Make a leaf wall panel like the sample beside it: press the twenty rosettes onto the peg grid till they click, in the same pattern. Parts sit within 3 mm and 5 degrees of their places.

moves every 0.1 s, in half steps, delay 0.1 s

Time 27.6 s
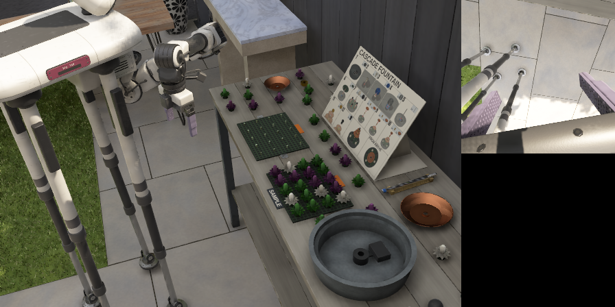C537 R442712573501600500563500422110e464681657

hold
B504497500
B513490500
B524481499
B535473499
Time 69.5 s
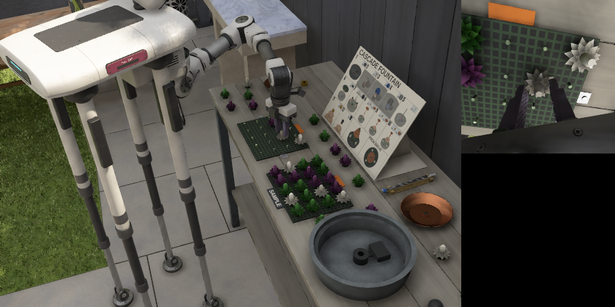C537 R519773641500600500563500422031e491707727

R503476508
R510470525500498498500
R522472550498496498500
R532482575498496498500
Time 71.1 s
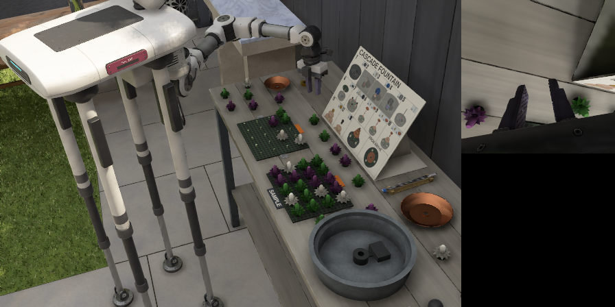C537 R559766698505600494571492430031e476712741

R601500538498496498500
R606500527498496496500
R605504515498496496500
R598508504498494496500
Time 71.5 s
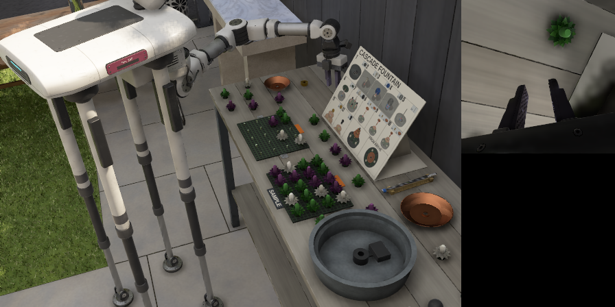C537 R580766706507599493573490433031e490714730

R578518498
R552532496500496496500
R529536494
R512528495
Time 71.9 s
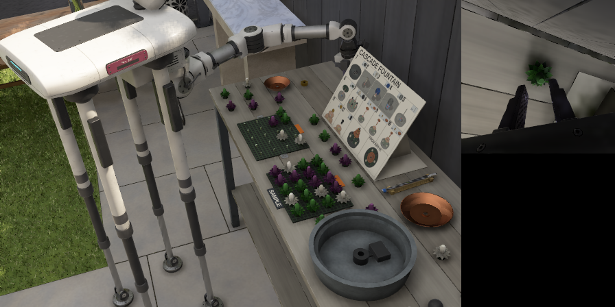C537 R594771706509599492575488435031e499718720

R502516498
hold
hold
hold
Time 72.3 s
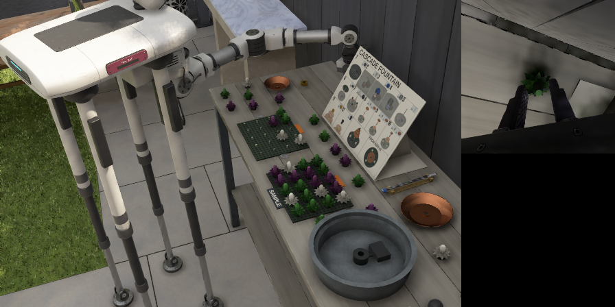C537 R595773706509599492575488435031e499719720

R500500498500500500470
hold
R500500500
hold
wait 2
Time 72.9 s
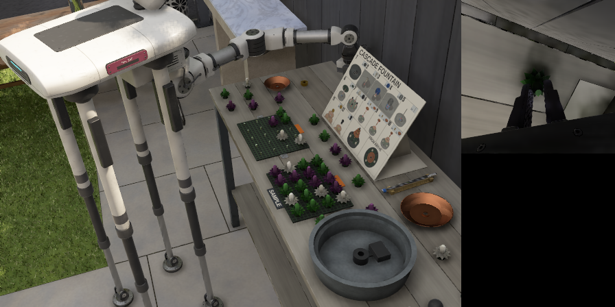C537 R595773706509599492575488435013e499719720

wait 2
R502496500
R502486500
R498468500
R494446500502502500500
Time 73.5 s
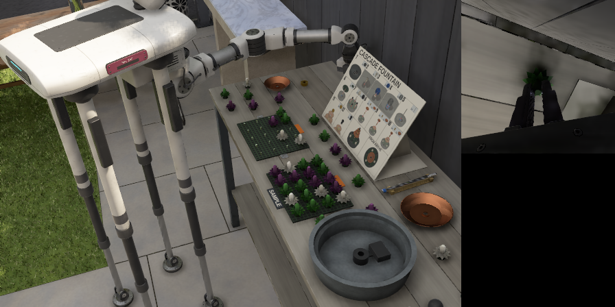C537 R595771706509599492575488435012e499717720

R472436500502504502500
R440440501502504502500
R410460499502504502500
R395482489502504504500
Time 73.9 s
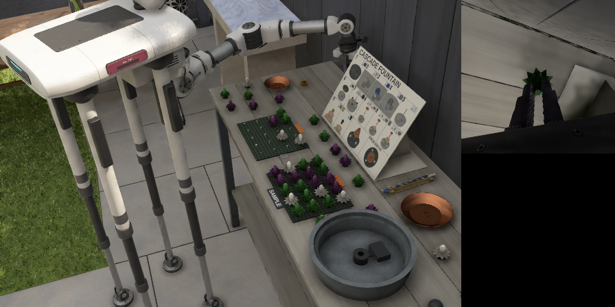C537 R587759706509599494574489433012e491710729

R389496479500506504500
R388502469500506504500
R391500459502504504500
R396500449502504504500e447498534
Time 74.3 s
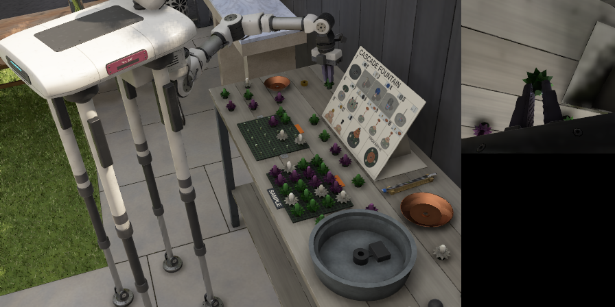C537 R564758701507600495572491431012e475708741

R400500442502504504500
R405502436500504504500
R412500428500504504500
R416500423502504504500
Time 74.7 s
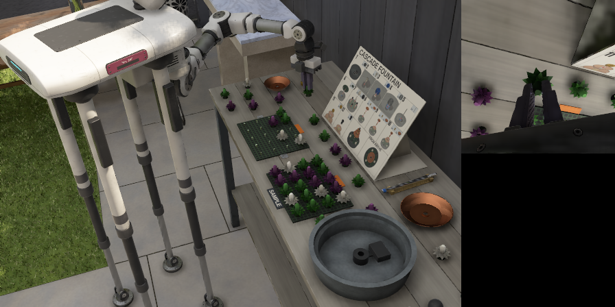C537 R543758689505600496570494429012e467707745

R421500417502506504500
R425502412
R429502408500504504500
R434500406502504504500
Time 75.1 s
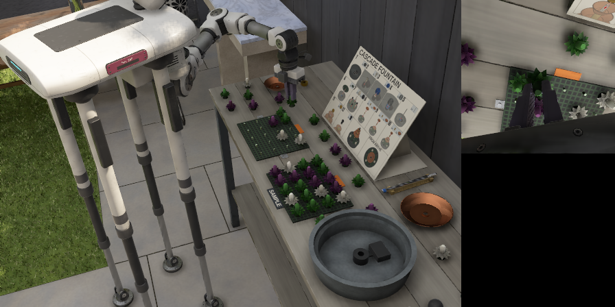C537 R527758671503600497568496427012e469704743

R438498405502506502500
R442500403502506502500
R448506405
R453514410502504504500
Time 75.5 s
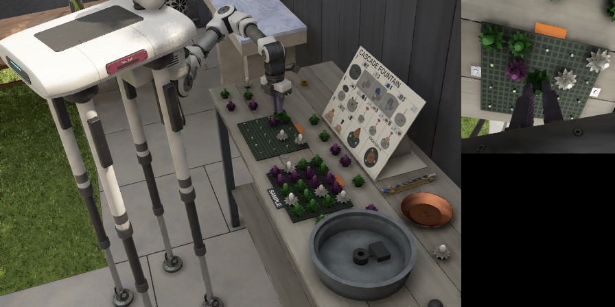C537 R514758651502600499565498424012e481699734

R462524427
R478538454500504502500
R490540477
R497532492
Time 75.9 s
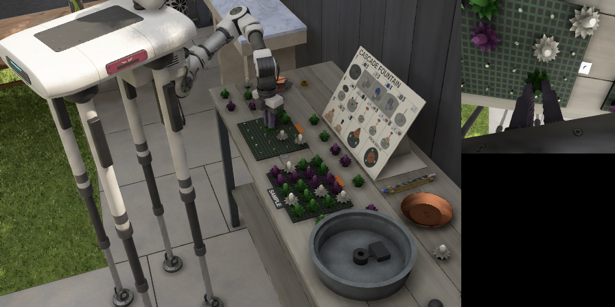C537 R508765638500600500563500422012e490700726

R498518498500500500500
hold
hold
hold
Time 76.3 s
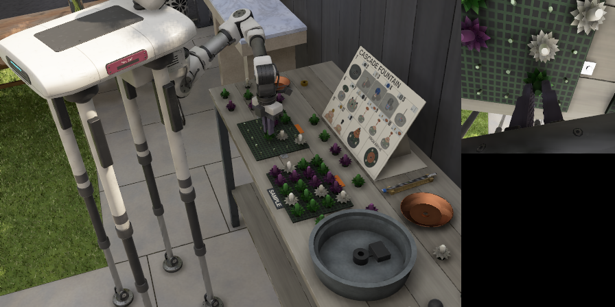C537 R507768637500600500563500422012e490701726

R500504502500498500500
R500510502500494500500
R500518500
R500522500
R500524500
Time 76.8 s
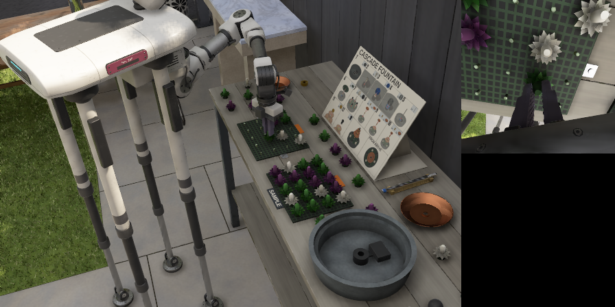C537 R507771637500600500565500424013e491702726

R500522500
R500516500
hold
hold
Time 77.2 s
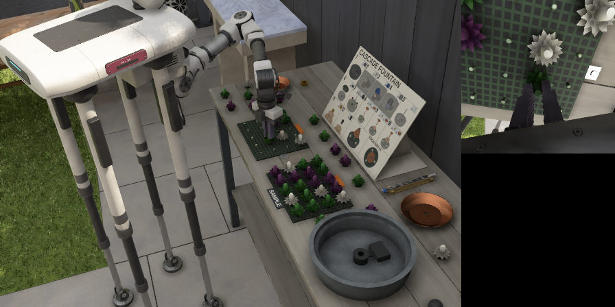C537 R507772637500600500565500424013e491703726

R502508502500500500518
R502502502
R502500502
hold
R500498500
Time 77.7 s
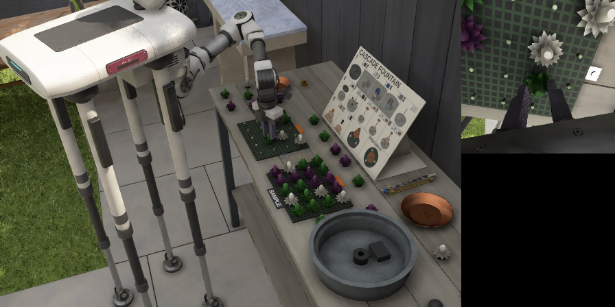C537 R507773638500600500565500424031e491703726

R500496500
R500488500
R500480504
R497472518
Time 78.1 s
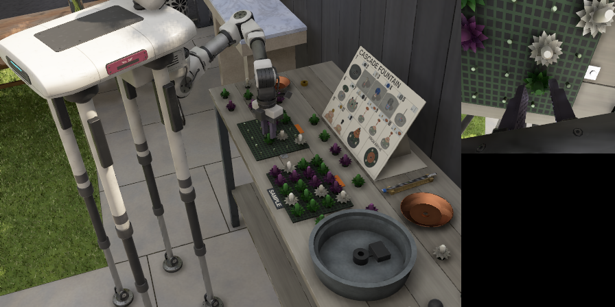C537 R507770638500600500565500424031e490702727

R493470540500498500500
R488478569
R484490593500498500500
R483498603500496500500
